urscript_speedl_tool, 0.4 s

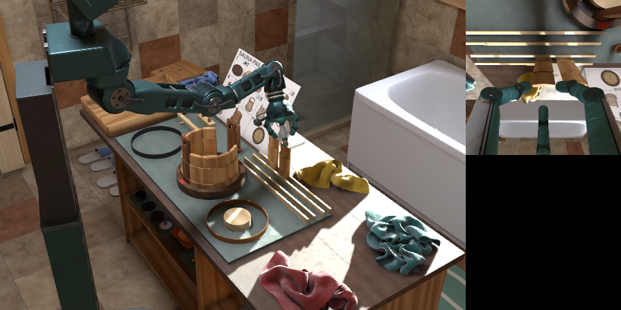R 167 1144 1786, 19 97 12, -6 -11 99, 49, tips 0 -33 153, 28 16 152, -28 16 152. Base. Camera 2184, -1 56 83, 100 1 0

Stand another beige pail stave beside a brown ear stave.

speedl(in_tool([0.006, -0.003, 0.030, 0.00, 0.00, 0.00]), a=5)
rq_move(171)
set_thumb([0.000, 0.000, 0.000])
set_index([0.000, 0.000, 0.000])
set_middle([0.000, 0.000, 0.000])
set_base([0.000, 0.000, 0.000])
